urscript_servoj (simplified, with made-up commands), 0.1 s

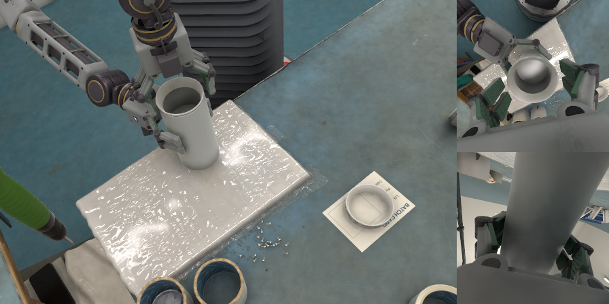R joints 60 48 -85 104 -148 -15 -147, 596 27 112, 41 91 1, -91 41 1, 89. L joints 113 20 -106 83 112 -85 88, 592 20 205, -1 0 -100, -48 88 1, 99. Torso joints 242. Camera 1044 241 742, -52 -18 -84, -14 98 -12
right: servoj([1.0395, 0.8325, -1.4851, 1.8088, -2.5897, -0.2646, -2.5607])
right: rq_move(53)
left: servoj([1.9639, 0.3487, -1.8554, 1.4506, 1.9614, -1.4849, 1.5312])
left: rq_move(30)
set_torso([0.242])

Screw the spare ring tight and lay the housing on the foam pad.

right: servoj([1.0402, 0.8329, -1.4851, 1.8097, -2.5892, -0.2636, -2.5598])
right: rq_move(75)
left: servoj([1.9962, 0.3413, -1.8977, 1.4517, 1.9997, -1.4571, 1.9028])
